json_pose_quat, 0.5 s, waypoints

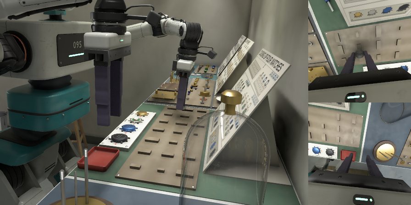R 419 -317 143, 0 0 -100, 8 -100 0, 53. L 466 162 45, -7 2 -100, 8 -100 -2, 37. Base. Camera 675 -837 332, -29 92 -27, 95 31 4
{"right": {"position": [0.419, -0.317, 0.143], "rotation": [0.001, -0.999, -0.040, 0.000], "gripper": 0.053}, "left": {"position": [0.466, 0.162, 0.045], "rotation": [0.011, -0.998, -0.041, 0.035], "gripper": 0.037}, "base": [0.000, 0.000, 0.000]}

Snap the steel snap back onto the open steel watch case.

{"right": {"rotation": [0.000, -0.999, -0.040, -0.001]}, "left": {"position": [0.379, 0.063, 0.045], "rotation": [0.001, -0.999, -0.042, 0.013], "gripper": 0.026}}
